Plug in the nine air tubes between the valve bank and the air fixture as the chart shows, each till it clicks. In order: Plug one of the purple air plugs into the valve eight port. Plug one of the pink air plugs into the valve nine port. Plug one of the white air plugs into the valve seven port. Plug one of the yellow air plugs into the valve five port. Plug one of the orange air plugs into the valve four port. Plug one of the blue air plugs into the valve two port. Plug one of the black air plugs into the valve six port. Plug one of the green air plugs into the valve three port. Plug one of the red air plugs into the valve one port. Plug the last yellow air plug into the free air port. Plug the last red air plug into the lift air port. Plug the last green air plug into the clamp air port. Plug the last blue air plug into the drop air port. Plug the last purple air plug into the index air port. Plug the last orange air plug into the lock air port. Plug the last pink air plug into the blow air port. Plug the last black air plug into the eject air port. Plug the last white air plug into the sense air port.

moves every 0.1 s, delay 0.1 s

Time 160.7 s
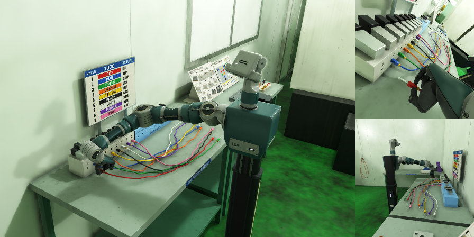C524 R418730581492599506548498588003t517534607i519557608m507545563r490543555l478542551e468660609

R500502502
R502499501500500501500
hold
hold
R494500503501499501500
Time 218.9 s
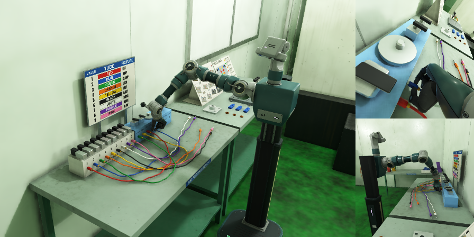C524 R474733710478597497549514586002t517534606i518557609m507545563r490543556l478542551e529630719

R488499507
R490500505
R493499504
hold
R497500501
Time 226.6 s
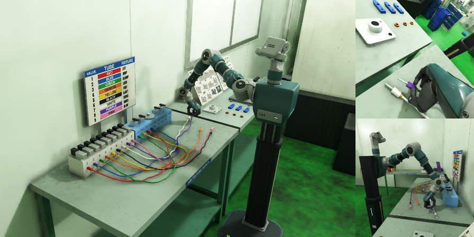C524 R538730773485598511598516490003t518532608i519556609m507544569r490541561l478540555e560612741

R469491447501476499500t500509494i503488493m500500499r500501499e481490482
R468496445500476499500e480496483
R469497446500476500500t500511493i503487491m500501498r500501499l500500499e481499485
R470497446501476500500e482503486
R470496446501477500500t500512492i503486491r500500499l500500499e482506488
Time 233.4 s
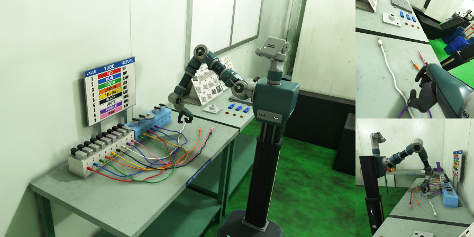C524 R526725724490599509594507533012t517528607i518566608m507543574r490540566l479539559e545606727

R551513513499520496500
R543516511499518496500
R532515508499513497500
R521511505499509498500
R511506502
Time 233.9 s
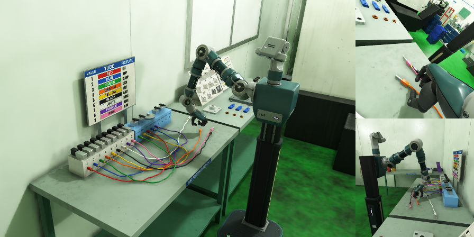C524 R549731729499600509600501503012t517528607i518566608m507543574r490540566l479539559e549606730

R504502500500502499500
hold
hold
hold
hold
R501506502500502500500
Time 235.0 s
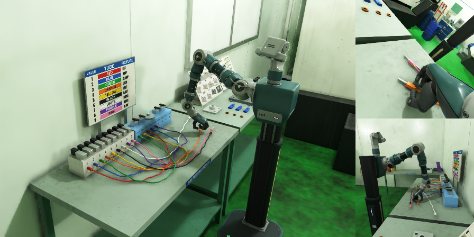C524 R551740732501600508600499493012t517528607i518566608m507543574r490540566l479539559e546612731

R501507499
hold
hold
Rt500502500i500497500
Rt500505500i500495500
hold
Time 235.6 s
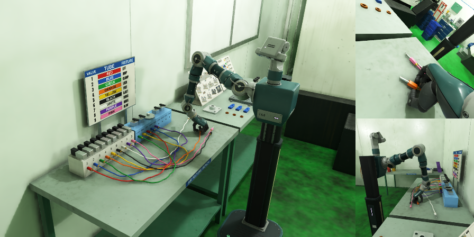C524 R551743732501600508600500493010t517529607i518565608m507543574r490540566l479539559e544615731

Ri500495500
Ri500495500
Rt500501500i500495500
Rt500502500i500499500
Rt501502498i501497498m500500499r500500499l500500499
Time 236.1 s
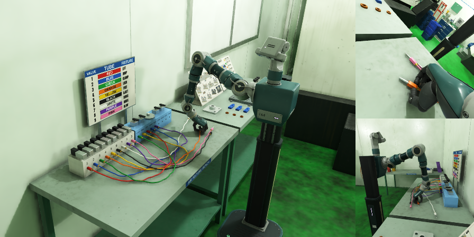C524 R551742732501600508600500493003t517533607i518558608m507543574r490540566l479539559e544615731

Rm500500498r500500498
Rt501503498i501495498l500501498
Rt500504498i501495498m500500498r500501498
Rt500505498i501494498m500501498r500501498l500501498
R501499499t500506497i501493497m500501498r500501498
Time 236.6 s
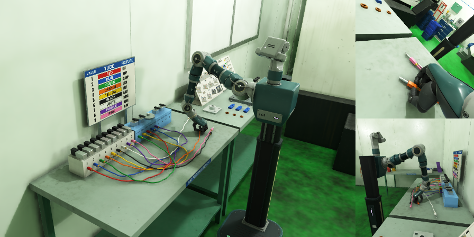C524 R551743732501600508600500493003t518533606i519558608m507543571r490541564l478540557e544615731

R501496499t500507497m500500498r500500498
R500491499t500508496i501492496l501500499
R495482497500496501500
R488476495500490502500t501509496i502491495m500500499r500501499l501500499e510483501
R478471492500482503500e510481499
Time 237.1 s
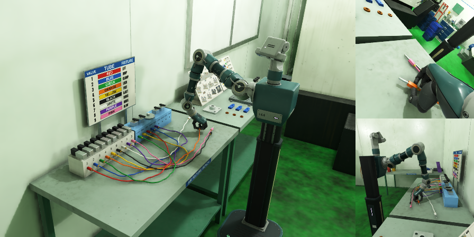C524 R549737732500600508600501497002t518533607i519558608m507543569r490541562l479540556e546612731

R470469488499476503500t501510495i502490494m500501498r500501498l500500499e507483496
R462475486499473503500t501511494i501489493e501490494
R455483485500472503500e494500494
R451490483500472504500t501512493i501488493m500500499r500500499l500501499
R450493483499472504500
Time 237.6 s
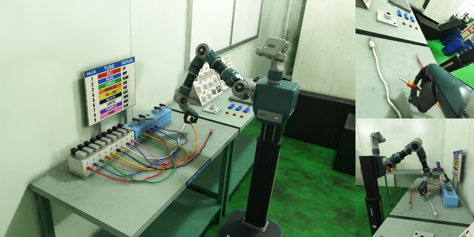C524 R530726726491600504591506541003t518533607i518557608m507544567r490542560l479540554e549605729

R450495483499472504500t501514492i503487492m500500499r500500499
R451497484499472504500
R459506489499475504500
R468516495500479503500t501515491i503486491m500500499r500501499l500500499
R480520500500485503500
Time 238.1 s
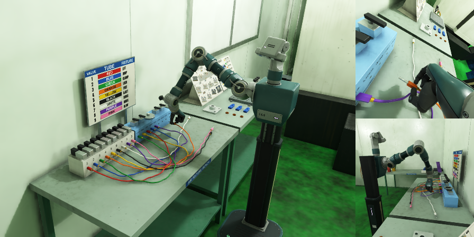C524 R505726719485599496561513578003t518533607i518557608m507544566r490542559l478541554e542609726

R490518503500491502500t501517490i503484490m500500498r500501498l500500499
R497511503500496501500
hold
Rt502518489i503483488l501501499
hold
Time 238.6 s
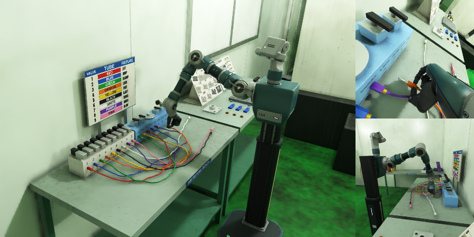C524 R500733720484599494551514585002t518534607i520557608m507544564r490543557l478541552e538614724

hold
Rm500501499r500500499l500500499
hold
hold
R495500504500500501500
R488501509500499502500
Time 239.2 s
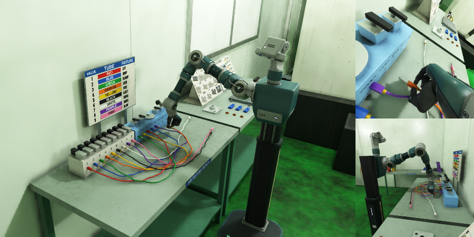C524 R500733720484599494551514585003t518533607i518557608m507545563r490543556l478542551e538614724

R483502512501499502500
R482501512501500502500e496511501
R486500509
R491500505
R495499503
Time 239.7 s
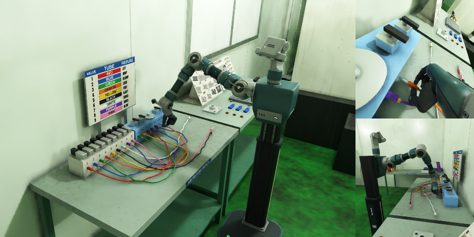C524 R492734726481598494550514585003t518533607i518557608m507545563r490543556l478542551e537617724

R495499503
hold
hold
R504499499
R511499494
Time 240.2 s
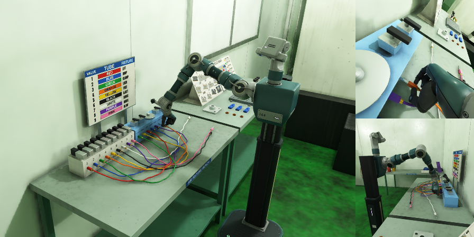C524 R491734727481598495550514585003t517534607i518557608m507545563r490543556l478542551e536618724

R519498488500500499500
R523497486499500498500
R521497488
R515498491499501499500
R508499495
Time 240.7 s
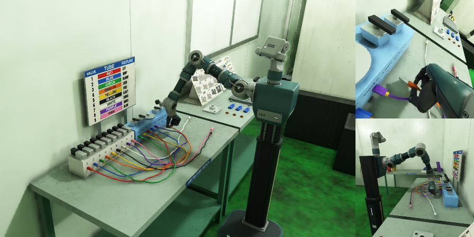C524 R499733721483598494551514585003t518533607i518557608m507545563r490543556l478542551e538615724

hold
hold
hold
R495500503501498502500
R487500508503497504500
R482501511503497505500
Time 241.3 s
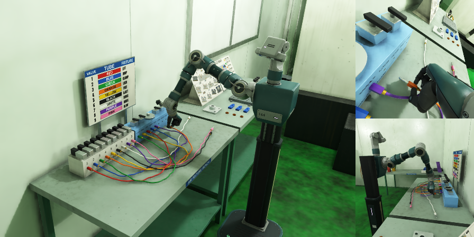C524 R500733721482598494550515585003t518533607i518557608m507545563r490543556l478542551e538614724

R481501511503497506500
R486500509502497504500
R490499506
R494499504
R495499503
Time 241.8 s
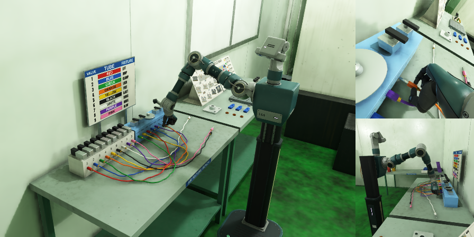C524 R491733726476597497545514588003t518533607i518557608m507545563r490543556l478542551e537616723

hold
hold
R500499499501500501500
hold
R501500499500500500500
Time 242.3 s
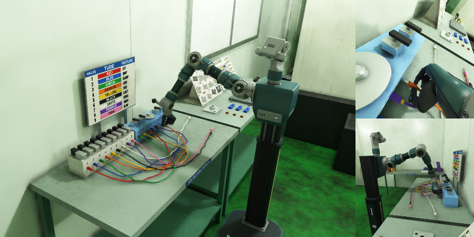C524 R489733727476597497545514588003t518533607i518557608m507545563r490543556l478542551e537616723

hold
hold
R497499502
R493499504
R491499506
R488499507
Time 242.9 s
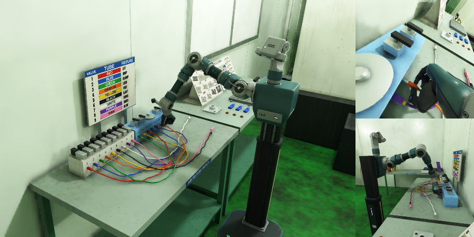C524 R488733728476597497545514588003t518534607i518557608m507545563r490543556l478542551e536617723

R488499507
R487498506
R488499506
R490499505
R493499503
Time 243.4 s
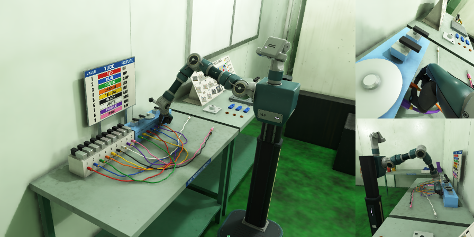C524 R484733731476597497545514588003t517534607i518557608m507545563r490543556l478542551e535619723

hold
R496499501
R499499500e502502503
R501499499
R503499498
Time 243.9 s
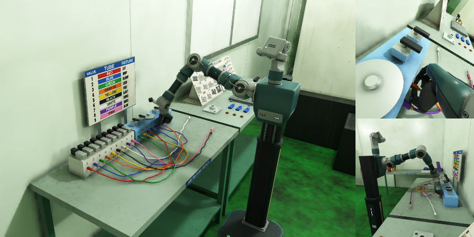C524 R484733731476597497545514588003t516534607i518557608m507545563r490543556l478542551e535619723

hold
R502499498
hold
hold
Rt501510495i502491495
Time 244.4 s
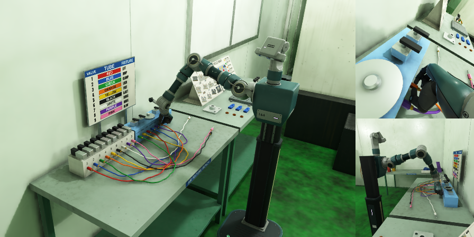C524 R484733731476597497545514588003t517534607i519557608m507545563r490543556l478542551e536619724

Rt499500500i500499500
Rt500499500i500501500
R502499498t500498500i500502500
R506494496t500497500i500502500
R511487493500502500500t500497500i500503500
R519480489500508499500t500495499i499507499m500499504r500500503l500499503
R527477487499515498500t501497499m500498507r500499504
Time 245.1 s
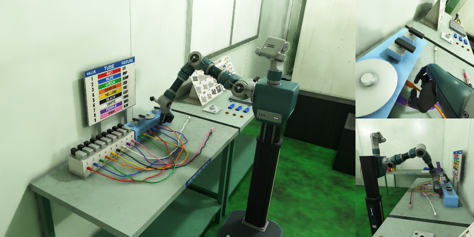C524 R487730728476597498547514587008t517530607i518561608m507545563r490543556l478542551e537616724

R536480490499521497500m500498507r500497505l501498506
R544487496498524497500m499500506r500498505
R550496502498526496500m499500504r500500504l500500503
R553502507498527496500m500500503r500501503l500500502
R554504509498527496500m500500502r500500502l500500502e513494509
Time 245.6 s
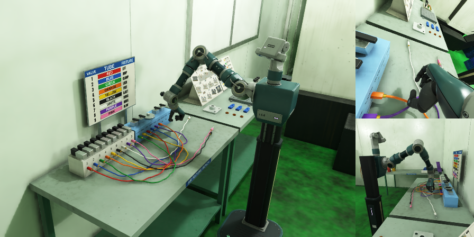C524 R508723726481598505578512561013t518527606i517567608m506543573r490541563l478540557e544608726

R554504510498527496500
R554504510498527496500r500499501
R554504510498527496500r500500501
R554504510498527496500
R554504510498526496500
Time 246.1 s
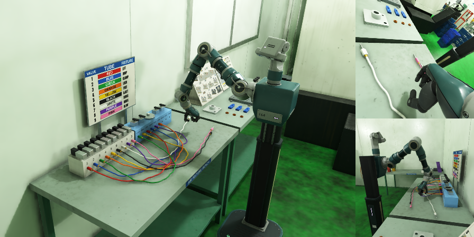C524 R537725731491599509598508517013t518527606i517567608m506543574r490540565l478540559e552603730

R553505510499526496500
R551508509499526496500e516503514
R545512508498524497500
R537515507498520497500
R526513505499515498500
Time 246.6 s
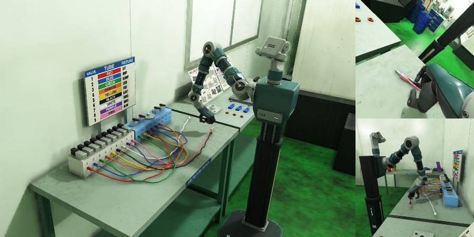C524 R563729735500600508596502472013t518527606i517567608m506543574r490541566l478540559e561602736

R518510502500510498500
R510505500500505499500
hold
hold
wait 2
R502505501
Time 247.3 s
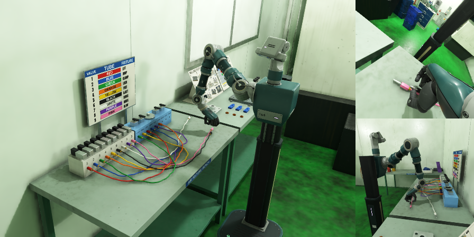C524 R569732736503600508592500460013t518527606i517567608m506543574r490541566l478540559e562605739

R503512503500499500500
R503517504
R503519504501499499500
R502516502
R501512499
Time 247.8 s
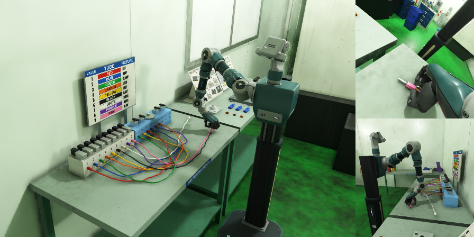C524 R571740739504600508592499461013t518527606i517567608m506543574r490541566l478540559e559611740

R500506498
hold
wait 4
R501500498
hold
hold
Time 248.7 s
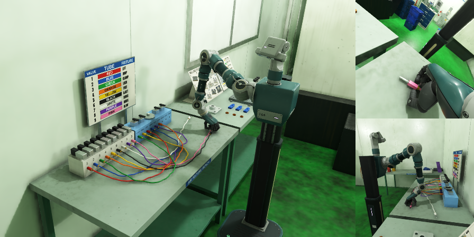C524 R571742738504600508592500461013t518527606i517567608m506543574r490541566l478540559e557614740

hold
Rt500505500i500495500
hold
Ri501495500
Ri501495500
Rt500501500i501495500
Rt500502500i500495500
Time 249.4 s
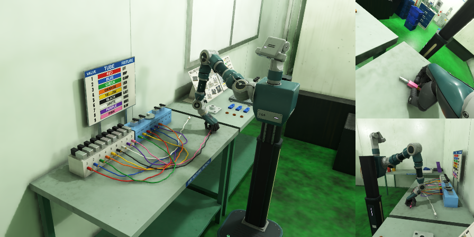C524 R571742738504600508592500461005t518532606i518561608m506543574r490541566l478540559e557614740

Rt500501500i500499500
Rt500502499i500497498m500500499r500500499
Rm500500498r500500498l500500499
Rt501504498i501495498m500500497l500500498
Rr500500498
Rt500505498i501494498m500500498l501500498
R500498499i501494497m500500498r499500498
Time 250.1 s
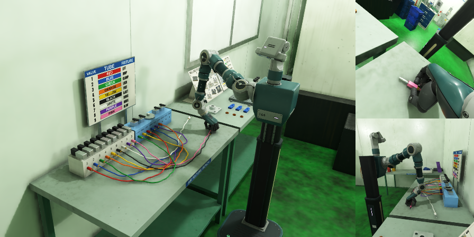C524 R571742738504600508592500461003t518533606i519558608m506543571r490541564l478540558e557614740

R500494499t500506497i501493497
R498488498500498500500t500508496i501492496r500501498l500500499e506491500
R494481497500494501500e506486497
R486475496500488502500t501509495i502491495m500500498l500500499e505480493
R477471494500481502500e501477488
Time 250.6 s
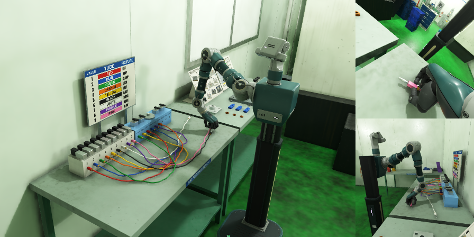C524 R569738738503600508594500465003t518533607i518558608m506543569r490541561l479540556e559610739

R469473492500476502500e497480486
R463478491500474503500t501511494i502489494r500500499l500501499e494486487
R459485491500473503500e490493489
R456491490500473503500t501512494m500501499r499500498l500501499e486500491
R454495490500473503500t501513493i502488493e485505492
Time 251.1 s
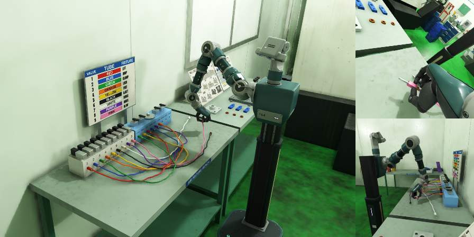C524 R552726735495600507600504506002t518533607i519558608m506544568r490541560l478540555e558600733

R453496490500473503500e486507493
R454496490500473503500t501514492i500487492m500500499r500501499l501500499e486508494
R454496490500473504500e487508495
R454497490500473504500t503515491i497487492m500500498r500501499
R454497491500473504500
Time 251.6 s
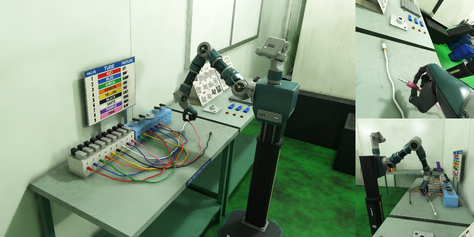C524 R527724731488599501585509552002t517533607i518557608m506544566r490542558l479541553e551603729

R459503494500475503500t502516490i503485491r500500499l500500499
R468514498500479503500
R479521501500484502500t502518489i502484490m500500499r500501499
R488520503500489502500
R495514503500493501500i503483489r500501499l500501499
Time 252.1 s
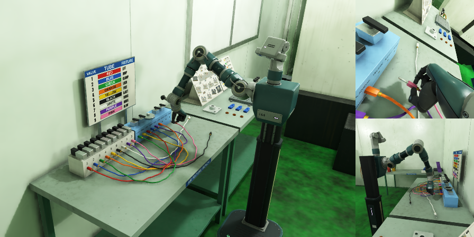C524 R508729729485599495556513582002t518534607i519557608m506544564r490542557l478541552e544609727

hold
R502501500
hold
hold
hold
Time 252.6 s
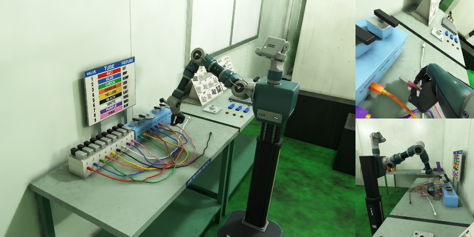C524 R506733730484599493551514585002t518533607i518557608m506544564r490543556l478542551e542611726

hold
R501500500
Rt502519488m500501499r500500499
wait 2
R494499504501499501500
R487500508501497502500
R482500511501496503500
R481500511502496502500
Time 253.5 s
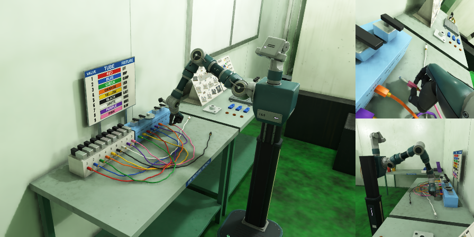C524 R502733732483598494549514586003t518533607i518557608m506545563r490543556l478542551e541612726

R485499509
R491499505500499501500
R494499504
R495499503
hold
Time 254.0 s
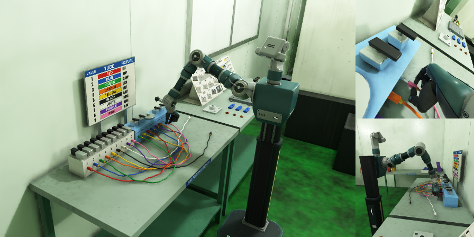C524 R496733737481598494546514588003t518533607i518557608m506545563r490543556l478542551e540613726

hold
hold
R497499502e499506502
R493499504e498508502
R490499506
